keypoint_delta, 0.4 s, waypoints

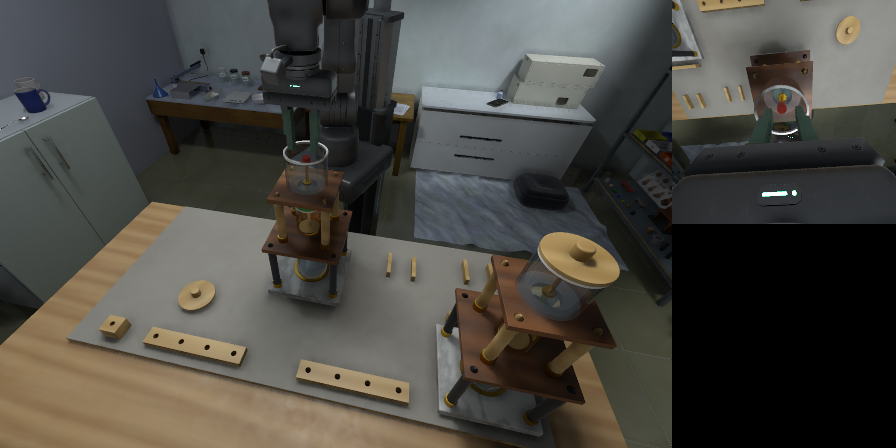R -55 268 510, -1 100 0, -98 0 20, 32. Base. Camera 655, 1 67 74, 100 -2 0

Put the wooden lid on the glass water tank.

R449480490502500500502500500 B500500500
